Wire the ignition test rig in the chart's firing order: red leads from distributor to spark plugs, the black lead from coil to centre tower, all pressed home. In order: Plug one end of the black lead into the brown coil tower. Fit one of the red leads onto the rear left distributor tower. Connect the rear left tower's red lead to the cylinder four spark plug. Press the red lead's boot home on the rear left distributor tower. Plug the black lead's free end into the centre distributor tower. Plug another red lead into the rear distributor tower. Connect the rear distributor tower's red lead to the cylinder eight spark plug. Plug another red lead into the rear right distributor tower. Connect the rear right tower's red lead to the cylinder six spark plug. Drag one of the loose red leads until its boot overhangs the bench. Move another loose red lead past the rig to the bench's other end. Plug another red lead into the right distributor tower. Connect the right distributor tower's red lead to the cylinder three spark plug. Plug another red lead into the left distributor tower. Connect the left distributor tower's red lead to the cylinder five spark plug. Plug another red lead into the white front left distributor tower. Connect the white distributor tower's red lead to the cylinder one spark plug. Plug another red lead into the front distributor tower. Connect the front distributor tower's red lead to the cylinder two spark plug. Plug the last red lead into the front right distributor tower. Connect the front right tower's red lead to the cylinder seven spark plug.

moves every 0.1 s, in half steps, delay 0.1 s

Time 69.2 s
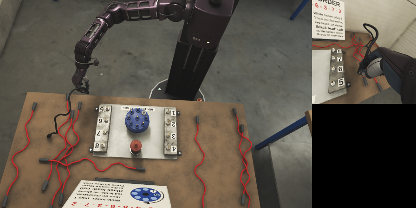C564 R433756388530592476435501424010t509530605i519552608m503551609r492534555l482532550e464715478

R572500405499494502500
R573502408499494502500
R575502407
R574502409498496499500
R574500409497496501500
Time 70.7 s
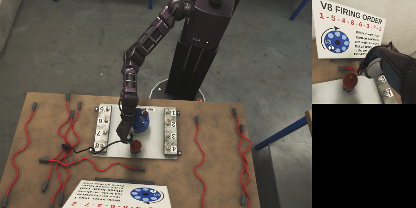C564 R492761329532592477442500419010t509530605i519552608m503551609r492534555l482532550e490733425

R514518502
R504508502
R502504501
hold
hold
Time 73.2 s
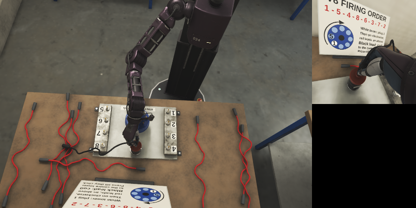C564 R496772329528592473442493419010t512528606i519551608m503549608r492534555l482532550e492739428

hold
hold
hold
R503500499
R503502499
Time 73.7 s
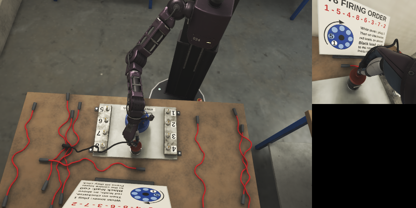C564 R496772329528592473442493419009t513529606i519552608m503550609r492534555l482532550e492739428

R505510498
R505520498
R507528499t497507497
R507532499t497510495
R507532499t496513493m501489496
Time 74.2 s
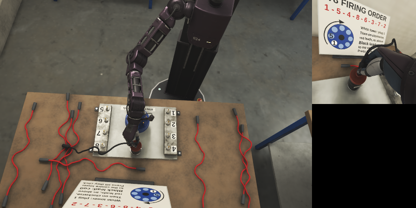C564 R496773329527592472442492419010t514528606i519552608m503549608r492534555l482532550e493739428

Rt497519492m501490496
Rt498525489
Rt498529489
hold
hold
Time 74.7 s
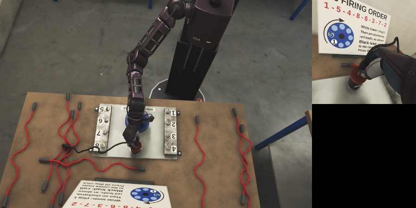C564 R496775329527592472442492419010t511528604i518550607m504551608r492534555l482532550e493740428

hold
hold
hold
hold
hold
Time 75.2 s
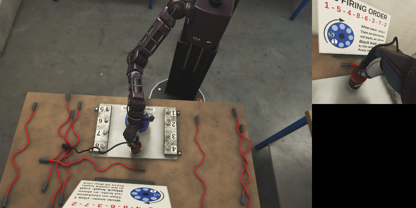C564 R496775329528592472442493419010t510529605i518550607m504552608r492534555l482532550e493740428

R503514497
R502508496
R500500496
R498496495
R500494496
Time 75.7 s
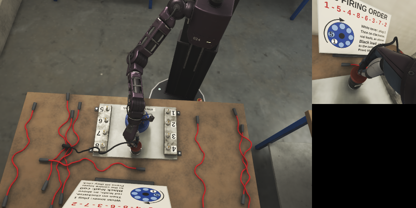C564 R496775329528592473442493419010t510528605i518550607m504552608r492534555l482532550e493740428

R499494497
hold
hold
R499498497t503495499i502508498m501506496
R496494500t504485499i502515498m501513496
R474474519t504484498i502518497m502515495
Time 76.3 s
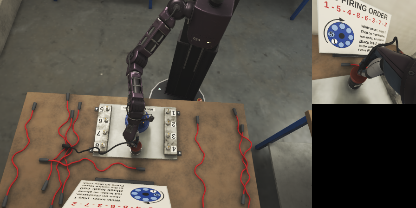C564 R496774329528592473442494419011t510528605i519550607m504552607r492534555l482532550e493739428

R452452544t502488499i501514496m501509499
R440446565t499498500m500501501
R443452573t499502501
R453460569t499503501i500498501m499497501
R466468557i499494503
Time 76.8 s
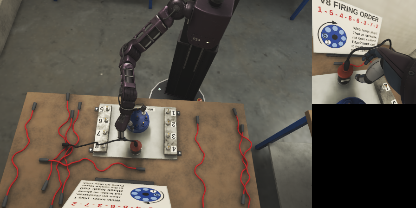C564 R484764341527592472442493419039t513515604i521569602m506564605r492534555l482532550e481736441

R479480537
R490490517
R498498505i500498501
R500502500
hold
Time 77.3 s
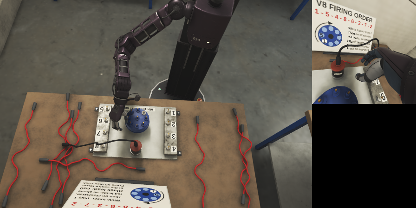C564 R480761348528592473442493419034t513516605i520563605m505562605r492534555l482532550e478735446

hold
hold
hold
R502496501
hold
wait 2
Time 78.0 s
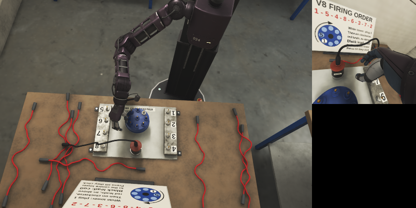C564 R479761347528592473442493419034t513516605i520563606m505562605r492534555l482532550e478735445

B499502501
B497508503
B493516506
B489525509
B485534512
B481542515
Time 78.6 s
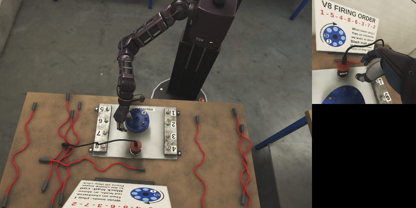C564 R487761346528592473444493418034t513516605i520563606m505562605r492534555l482532550e485735445

B478548518
R504498502 B475553520
B474556522
B472560523
B471564524
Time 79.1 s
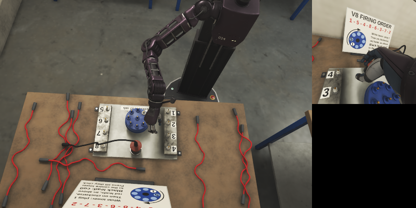C564 R530761346530592475450493414034t513516605i520563606m505562605r492534555l482532550e523735443

B470565524
B470564524
B470563524
B473559522
B474556521
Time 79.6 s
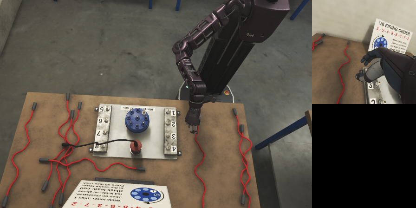C564 R579761349532592478458493410034t513516605i520563606m505562605r492534555l482532550e562735445

B476552519
B479546518
B483539515
B487530511
B490523508
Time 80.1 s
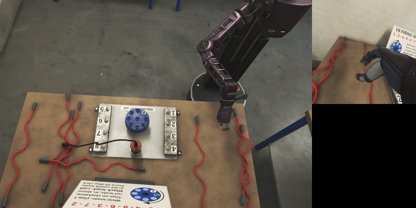C564 R614761353533592480464493407034t513516605i520563606m505562605r492534555l482532550e589735448

B494513505
hold
hold
hold
hold
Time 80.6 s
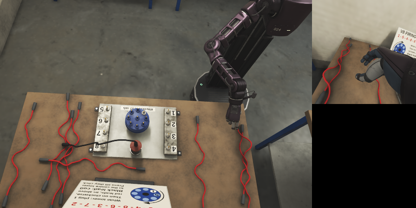C564 R620761354534592481465493407034t513516605i520563606m505562605r492534555l482532550e593735449

hold
hold
hold
hold
R472514523504512502500
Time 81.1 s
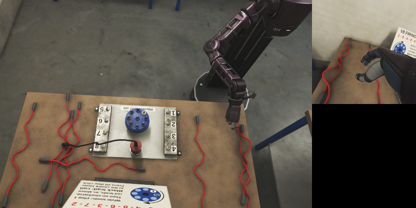C564 R620761354534592481465493407034t513516605i520563606m505562605r492534555l482532550e593735449

R443528542507524503500
R427534555509532504500
R430532552507534503500
R437532548507536503500
R440530545507536503500
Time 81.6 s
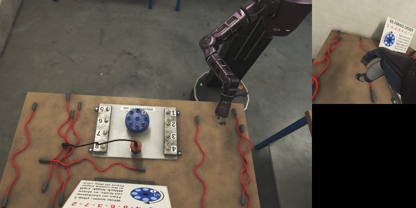C564 R607767363528594479448497415034t513516605i520563606m505562605r492534555l482532550e588735457

R443530544506536505500
R441530543504536506500
R443534542504534506500
R448542538504534506500
R464560530503536508500
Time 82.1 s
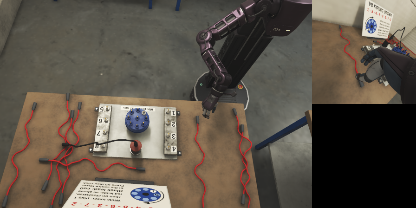C564 R590776375517596476423498437034t513516605i520563606m505562605r492534555l482532550e585737467

R480576520501534507500
R494578508499530506500e534538493
R501568503499524506500
R504544502499514506500
R504520502500508504500
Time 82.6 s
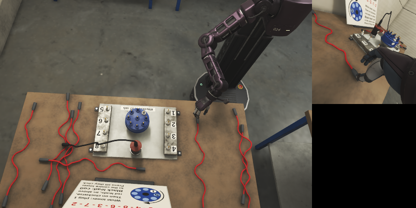C564 R585793378506596474409494458034t513516605i520563606m505562605r492534555l482532550e592746466

R502508501
R500502500500500500500
hold
R502500501
hold
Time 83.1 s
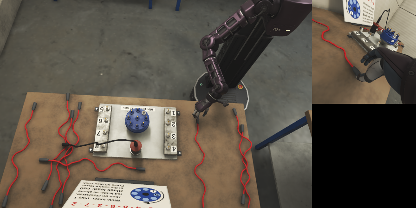C564 R585795378504596474409493460034t513516605i520563606m505562605r492534555l482532550e593746466

hold
R502498501
R500510500
R496530498
R496542498
R498540499
R502532501
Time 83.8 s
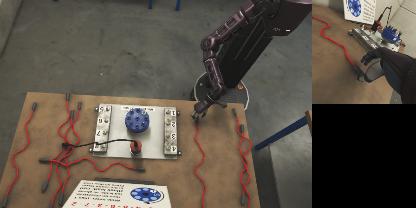C564 R584802377504596474409493460034t513516605i520563606m505562605r492534555l482532550e595748465

R502526501
R501518503
hold
hold
hold
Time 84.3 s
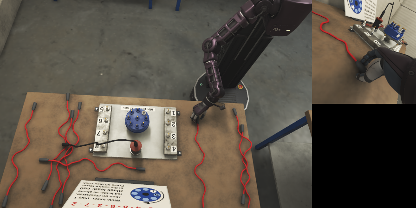C564 R584806377504596473409493460033t513516604i520563606m505562605r492534555l482532550e597750465

Rt499504500i500494500m500496500
hold
Ri500494500m500495500
Rt499505500i500494500m500495500
Rt499505500i500494500m500496500
Rt499505500i500494500m500495500
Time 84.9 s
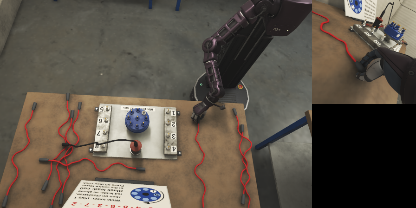C564 R584806378504596474409493460025t513518605i520556606m505557605r492534555l482532550e597750465

Rt499506499i500498499m500495500
Rt499502499m500495500
Rm500495500
Rm500495500
Ri499500500m500495500
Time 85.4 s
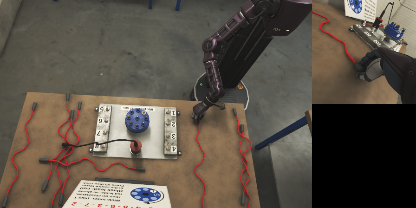C564 R584806377504596474409493460019t513519604i520553605m505548605r492534555l482532550e597750465

Rm500495500
Rt500502500m500499500
Rt501509498i500496499m500497498r500500499l500501499
Rt501516496i499493498m500494496r500500497l500500498
Rt501519495i499492498m499492496
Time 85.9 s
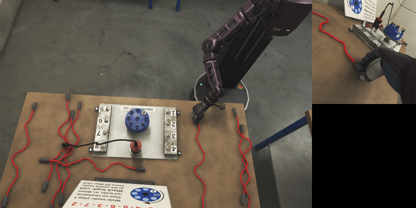C564 R584806377504596473409493460016t513521604i520552605m505547605r492534555l482533550e597750465

R505502504l501500498
R505500528i499492497m499490495r500500498l501501498
R503500556i499491497r500500498
R502498587r500500498l500500498e458486573
R502496602m500491496r500500498l500500498
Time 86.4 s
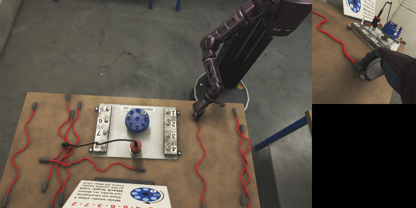C564 R584806386504596473409493460013t513523604i520551605m505546605r492534551l483533546e592749473

R504494612
R504494612r500500498l500500498
R505498614e462454584
R505502614e465448578
R504510614i499493498m499490495r499501499l500501499e471450573
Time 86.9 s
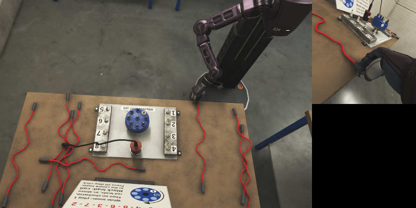C564 R585805415504596473409493460013t513523604i520551605m506547605r492534549l482533544e582739495

R503516609e481456566
R505528601e493470558
R505542586e506490551
R504558550t501514496i499494498m498491496r500501499l500501500e519520531
R502562514t501511497i499495498m498492496e526538510
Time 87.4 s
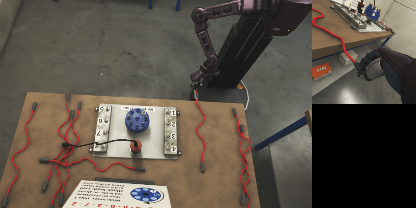C564 R585814437504596473409493460014t513523604i520551605m506547605r491535548l482534543e581735508

R502542496r500501499
Rt501513496
Rt501512497m500493496
hold
hold
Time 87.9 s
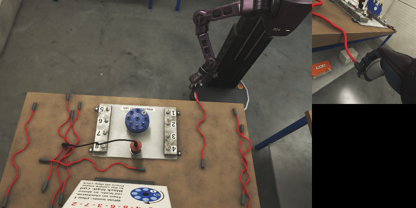C564 R585819437504596473409493460014t513522604i520551605m505547605r491536547l482535543e584739508

Ri499496499
hold
R500500496
hold
hold
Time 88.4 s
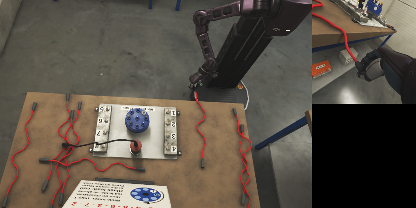C564 R585819436504596474409493460014t513522604i519550605m505546605r491536547l482535543e584739508

hold
hold
Rt501506499i500498500m500496499
Rt499500500i500499500m500499500
Rt500498500i500502500m500502500
Rt500496500i500505500m500504500
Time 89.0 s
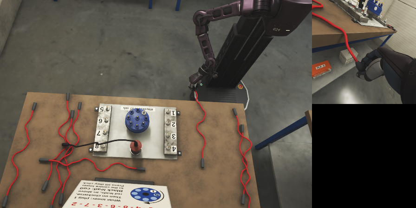C564 R585819436504596474409493460015t513521605i519550605m505547606r491536547l482535543e584739508

Rt500492499i500510500m500516499r500500501l500500501
Rt500494500i500509501m500515500r500497503l500500503
Rt500499500i501507500m500510500r500498505l501498504
Rr500499503l500499503
R501486503r500500502
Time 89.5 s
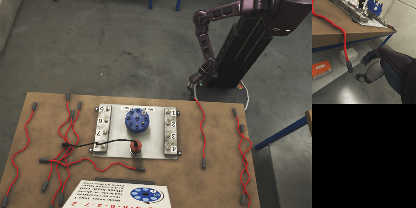C564 R585819436504596474409493460034t513515604i520561605m505562605r492533551l482534546e584739508

R501460507i500501500r500500502l500499502
R494442513505498498500l501499503
R484438515512494497500r500500502
R474450514520488494500r500500502
R468466512526484490500
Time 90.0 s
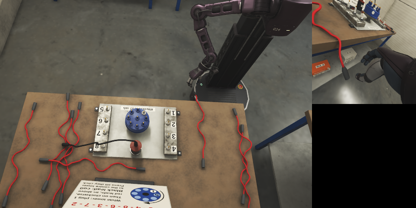C564 R583808439506597479410496457034t513516604i520562605m505562605r492533554l482533550e578729508

R468484508531482485500
R466494502531482485500
R467502496531480485500
R469510486531480485500
R474516480529480485500r500500501
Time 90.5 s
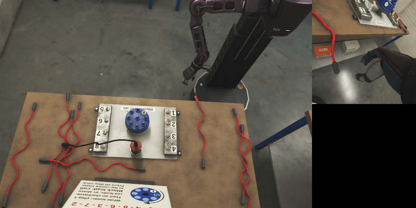C564 R574806440520598509420521444034t513516604i520562605m505562605r492533555l482533550e569708492

R479520479527480484500
R479522479525478483500
R479524478526476481500
R480526476524476480500
R482528477522476479500
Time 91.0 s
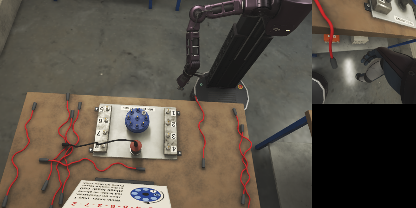C564 R568811436530590532434544439034t513516604i520562605m505562605r492533556l482533550e571717490

R492530479522476479500
R508532482521476479500
R517528486517478481500
R516520494511486490500
R507510499504494495500
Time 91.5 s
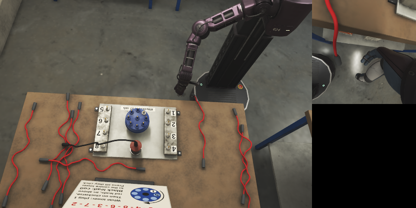C564 R569818432536577553456564437034t513516604i520562605m505562605r492533556l482533550e579733480

R504504502
hold
R502500501
hold
hold
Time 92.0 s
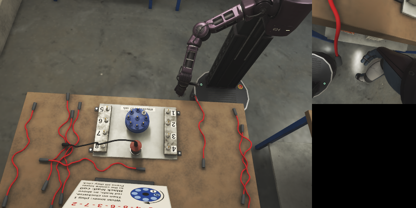C564 R569819432537576554457565438034t513516604i520562605m505562605r492533556l482533550e580735478

hold
hold
R501498503
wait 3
R536508492496500505500
R568518487490500508500
